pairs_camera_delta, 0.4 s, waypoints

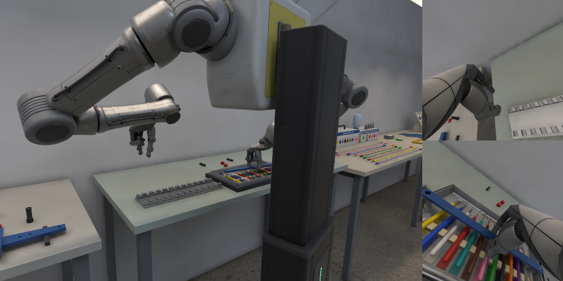R 208 136 1273, -6 98 20, -57 -20 80, 5, tips 17 37 122, 18 66 124, 7 49 68, -11 46 60. L -249 43 966, -1 98 18, 78 13 -62, 20, tips 15 -26 134, 17 -76 136, 7 -47 80, -11 -43 71. Base. Camera 1261, 2 -98 -18

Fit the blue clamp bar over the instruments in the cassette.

R: position x=+0 y=+7 z=+1 grip=-5 thumb thumb_x=-2 thumb_y=+8 thumb_z=-2 index index_x=+1 index_y=-8 index_z=-3 middle middle_x=+0 middle_y=-1 middle_z=+0 ring ring_x=+0 ring_y=-1 ring_z=+1 | L: position x=+0 y=+0 z=+0 grip=-1 thumb thumb_x=+0 thumb_y=+0 thumb_z=+0 index index_x=+0 index_y=+0 index_z=-1 middle middle_x=+0 middle_y=+0 middle_z=+0 ring ring_x=+0 ring_y=+0 ring_z=-1 | base forward=+0 left=+0 turn_left=+0.0
